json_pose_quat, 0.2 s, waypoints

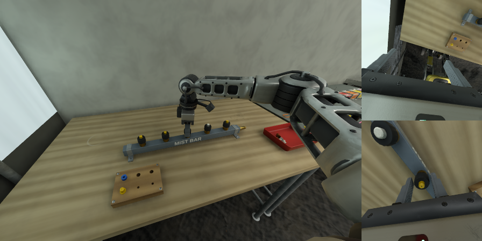R 507 -204 72, 0 0 -100, -90 43 0, 40. L 380 300 373, 0 0 -100, 0 -100 0, 110. Base. Head -20 34. Camera 123 -30 416, 77 -28 -57, -34 -94 0
{"right": {"position": [0.507, -0.204, 0.072], "rotation": [0.000, 0.535, -0.845, 0.001], "gripper": 0.040}, "left": {"position": [0.380, 0.300, 0.373], "rotation": [0.000, 1.000, 0.001, 0.001], "gripper": 0.110}, "base": [0.000, 0.000, 0.000], "head": [-0.352, 0.602]}

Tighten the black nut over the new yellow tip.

{"right": {"position": [0.507, -0.203, 0.072], "rotation": [0.000, 0.607, -0.795, 0.001]}}
